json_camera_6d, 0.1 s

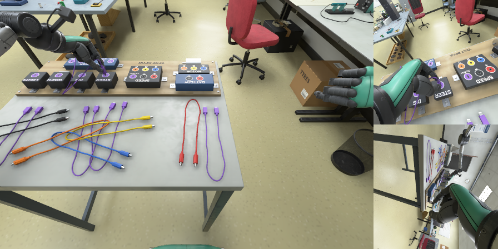R 342 -78 409, -21 -26 94, -97 20 -16, 12, tips 15 27 124, 15 66 125, 7 43 74, -10 40 66, -21 39 60. L -298 -199 580, 36 56 75, 8 78 -62, 2, tips 13 -34 125, 16 -58 126, 7 -45 63, -10 -43 56, -22 -42 51. Base. Head 0 40. Camera 399, 0 -64 -77
{"right": {"position": [0.342, -0.078, 0.409], "rotation": [0.145, 0.944, 0.295, -0.967, 0.199, -0.161], "gripper": 0.012, "thumb": [0.015, 0.027, 0.124], "index": [0.015, 0.066, 0.125], "middle": [0.007, 0.043, 0.074], "ring": [-0.010, 0.040, 0.066], "little": [-0.021, 0.039, 0.060]}, "left": {"position": [-0.298, -0.199, 0.580], "rotation": [0.931, -0.281, -0.234, 0.080, 0.782, -0.618], "gripper": 0.002, "thumb": [0.013, -0.034, 0.125], "index": [0.016, -0.058, 0.126], "middle": [0.007, -0.045, 0.063], "ring": [-0.010, -0.043, 0.056], "little": [-0.022, -0.042, 0.051]}, "base": [0.000, 0.000, 0.000], "head": [0.000, 0.697]}

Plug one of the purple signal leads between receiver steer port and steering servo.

{"right": {"position": [0.342, -0.078, 0.409], "rotation": [0.145, 0.945, 0.295, -0.967, 0.199, -0.161], "gripper": 0.012, "thumb": [0.015, 0.027, 0.124], "index": [0.015, 0.066, 0.125], "middle": [0.006, 0.043, 0.074], "ring": [-0.010, 0.040, 0.066], "little": [-0.021, 0.039, 0.060]}, "left": {"position": [-0.297, -0.196, 0.584], "rotation": [0.931, -0.281, -0.233, 0.081, 0.781, -0.619], "gripper": 0.000, "thumb": [0.015, -0.046, 0.121], "index": [0.017, -0.046, 0.123], "middle": [0.007, -0.045, 0.063], "ring": [-0.010, -0.043, 0.057], "little": [-0.021, -0.041, 0.051]}, "base": [0.000, 0.000, 0.000], "head": [0.003, 0.695]}
